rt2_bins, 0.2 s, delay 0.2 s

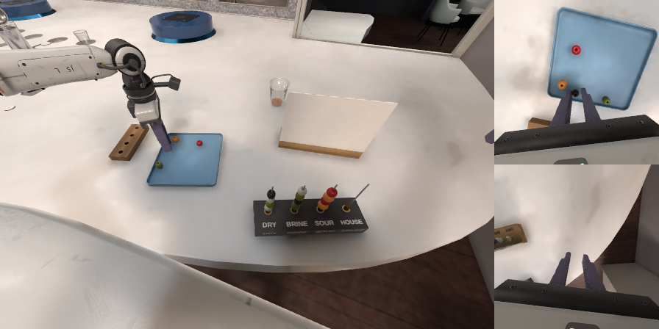R 599 -395 177, 0 0 -100, -24 -97 0, 30. L 454 416 28, 0 0 -100, -77 -64 0, 23. Base. Head 20 51. Camera 142 26 444, 60 22 -77, 34 -94 0

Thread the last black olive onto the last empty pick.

0 128 128 128 128 128 128 195 127 127 125 128 128 128 209 128 128 128 128 128
